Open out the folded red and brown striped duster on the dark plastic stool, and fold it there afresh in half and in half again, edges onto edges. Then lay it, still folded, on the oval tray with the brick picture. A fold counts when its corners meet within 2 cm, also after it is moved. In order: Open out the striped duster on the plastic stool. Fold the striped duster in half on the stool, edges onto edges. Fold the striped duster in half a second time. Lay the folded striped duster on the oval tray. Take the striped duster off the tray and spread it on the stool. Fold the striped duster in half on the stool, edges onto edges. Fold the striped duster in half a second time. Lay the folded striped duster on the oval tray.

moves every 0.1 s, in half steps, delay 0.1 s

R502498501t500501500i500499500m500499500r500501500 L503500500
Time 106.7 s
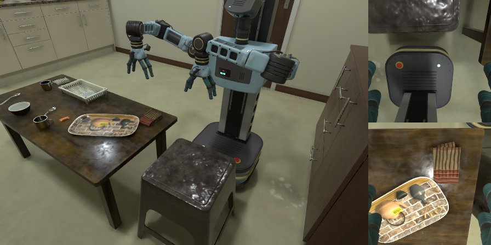C535 R442606518500600500584500446112t519434631i519566631m481566631r481434631e465566589 L519609471500600500416500554112t519566631i519434631m481434631r481566631e584566432

R507506501500490500500t500512500i500488500m500488500r500512500 L517498475500490500500
R516520500500476500500 L539496434500476500500
R524532499500462500500t500511500i500489500m500489500r500511500 L558494398500464500500
R528538499500456500500t500510499i500490499m500490499r500510499 L567494379500458500500
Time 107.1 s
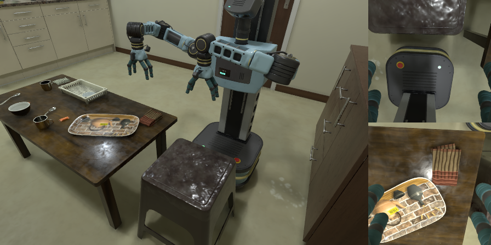C535 R444609517500600500590500455093t519446631i519555632m481555632r481445632e465567589 L524609463500600500411500545112t519566631i519434631m481434631r481566631e591566428

R527538501500454500500t500511500i500490500m500490500r500510500 L569494376500456500500
R527538501500452500500t500511500i500489500m500489500r500511500 L572494376498454499500
R527538501500452500500t500512500i500489500m500489500r500511500 L574494377498454499500
R527538501500454500500t500512500i500489500m500489500r500511500 L575494378498454499500
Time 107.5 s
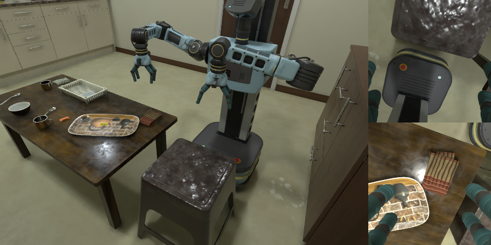C535 R448616517500600500598500482069t519458631i519544631m481544631r481456631e467567591 L536608441500600500402500519112t519566631i519434631m481434631r481566631e608568422

R527538501499454502500t500512500i500489500m500489500r500511500 L580496379498454499500
R527538501500454500500t500512500i500489500m500489500r500511500 L583496382498454499500
R527538501500454500500t500512500i500488500m500488500r500512500 L587496386498454499500
R526538500500454500500t500511500i500488500m500488500r500512500 L592496389498454499500
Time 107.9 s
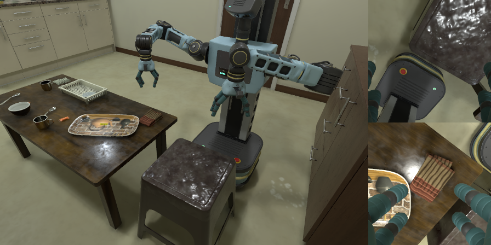C535 R452623517500600500599500510042t519473631i519531632m481531632r481469632e468567592 L549607421500600500400500492112t519566631i519434631m481434631r481566631e623571421

R526540500500454500500t500506500i500488500m500488500r500512500 L597496393498454499500e581506510
R527540501500454500500t500504500i500494500m500494500r500506500 L600496398498454499500
R527538501500454500500i500497499m500497499r500503499 L605496402498454499500
R527538501499454502500t500507498i500491497m500491497r500509497 L608496404498454499500
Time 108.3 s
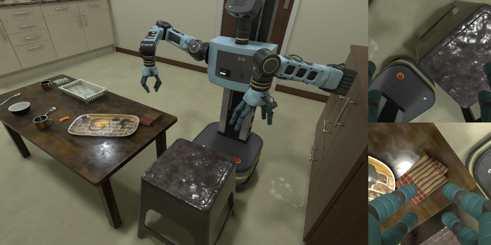C535 R457630517500600500593500537026t519480631i519522631m481522631r481478631e468567593 L566607403500600500406500466112t519566631i519434631m481434631r481566631e637572423

R526538500500454500500t500501500i500497500m500497500r500503500 L610496408498454499500
R526538500500454500500 L613496411498456499500
R524536499500452500500i500502501m500502501r500498501 L615498415498456499500
R523536500500454500500 L615498415498456499500
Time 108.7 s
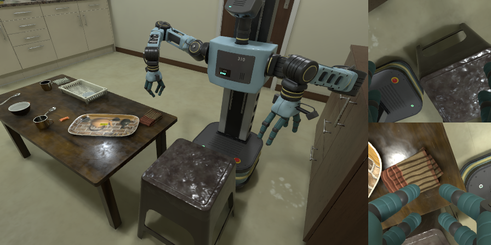C535 R461637517500600500579500561021t519482631i519518631m481518631r481482631e467568592 L585606387500600500418500442112t519566631i519434631m481434631r481566631e647575426

R527542501500456500500 L615498415498454499500
R532556502500462500500 L615498415498456499500
R537568501498466499500 L593498433498464499500
R540574501498470499500 L555498462
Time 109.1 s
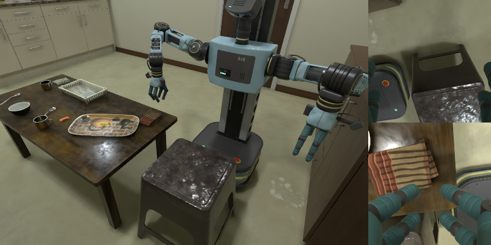C535 R466646517500600500562500579022t519481631i519519631m481519631r481481631e465571591 L604606373499600501436500423112t519566631i519434631m481434631r481566631e651576428

R533560500500476500500 L521498486
R520536500500486500500 L504498498498498499500
hold
hold
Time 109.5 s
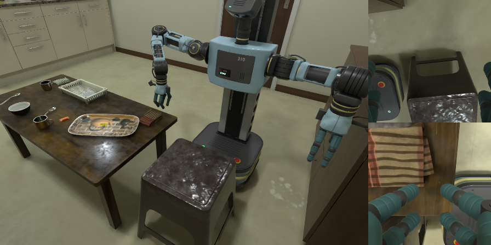C535 R470654517500600500553500585022t519481631i519519631m481519631r481481631e463574589 L606606371500600500439500421112t519566631i519434631m481434631r481566631e652576428

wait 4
L500496503
hold
hold
hold
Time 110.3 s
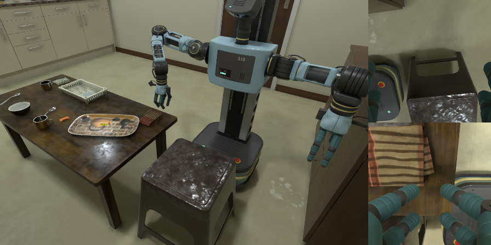C535 R470654517500600500553500585022t519481631i519519631m481519631r481481631e463574589 L606606371500600500439500421112t519566631i519434631m481434631r481566631e652576428

R497500500
R482510496
R465518493
R453526489
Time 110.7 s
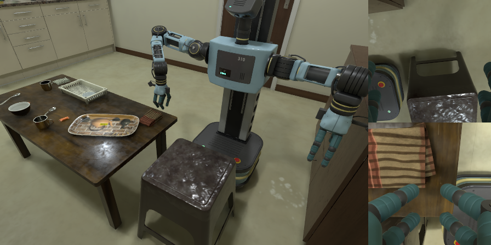C535 R468655516500600500553500585022t519481631i519519631m481519631r481481631e463575588 L606606371500600500439500421112t519566631i519434631m481434631r481566631e652576428

R452526490499502502500
R467520494
hold
hold
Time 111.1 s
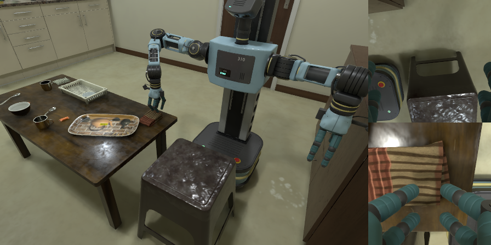C535 R461659515500600500554500584022t519481631i519519631m481519631r481481631e461579587 L606606371500600500439500421112t519566631i519434631m481434631r481566631e652576428

R500498500
hold
R500502500
R494516498
R489532494
R491540495
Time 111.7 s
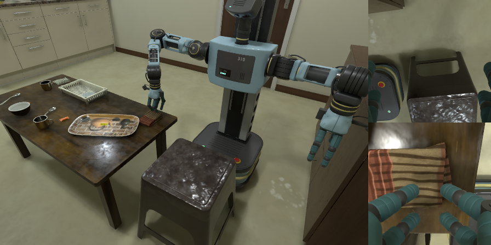C535 R461660514500600500554500584022t519481631i519519631m481519631r481481631e461580586 L606606371500600500439500421112t519566631i519434631m481434631r481566631e652576428

R494536498
R499522502
hold
hold
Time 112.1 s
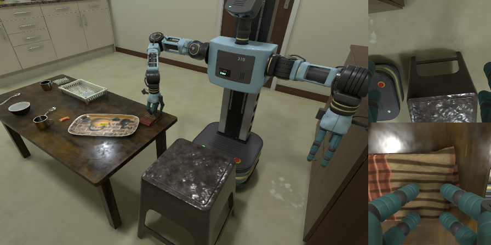C535 R459666514500600500554500584022t519481631i519519631m481519631r481481631e460583585 L606606371500600500439500421112t519566631i519434631m481434631r481566631e652576428

hold
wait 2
Rt500505500i500495500m500495500r500505500
hold
Rt500506500i500495500m500495500r500505500
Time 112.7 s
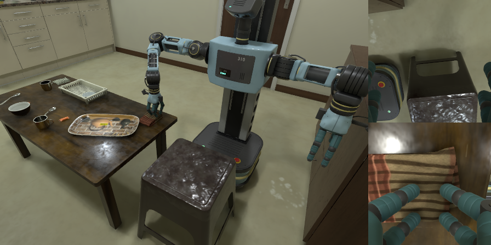C535 R459666514500600500554500584016t519484631i519516631m481516631r481483631e460583585 L606606371500600500439500421112t519566631i519434631m481434631r481566631e652576428

Rt500506500i500495500m500495500r500505500
Rt500506500i500495500m500495500r500505500
Rt500506500i500495500m500495500r500505500
Rt500506500i500495500m500495500r500505500
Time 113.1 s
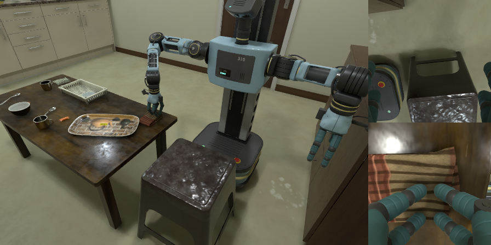C535 R459666514500600500554500584004t519491631i519511631m481511631r481489631e460583585 L606606371500600500439500421112t519566631i519434631m481434631r481566631e652576428

Rt500506500i500495500m500495500r500505500
R498480496t500506500i500495500m500495500r500505500
R493444489t500505500i500495500m500495500r500505500
R490410484i500493499m500495500r500505500
